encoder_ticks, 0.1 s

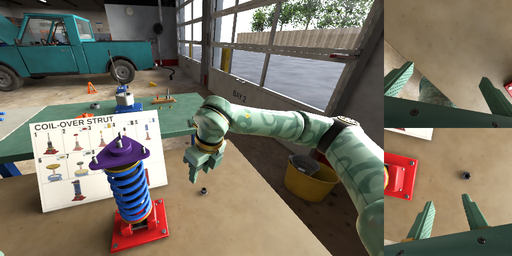R joints 97 60 -73 123 -136 114 14, 498 -254 161, 20 3 -98, 18 -98 1, 46. L joints 118 53 -103 113 127 -101 111, 501 239 138, 0 0 -100, 35 -94 0, 110. Torso joints 179. Base. Head -33 30. Camera 218 -49 515, 73 -47 -50, -54 -84 0
3154,2731,1217,3450,499,3347,2202,46,3396,2647,878,3337,3488,899,3315,110,179,0,0,2048,1678,2385

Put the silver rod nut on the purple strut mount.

3095,2744,1192,3396,489,3323,2224,46,3396,2646,877,3337,3488,899,3315,110,179,0,0,2048,1678,2386
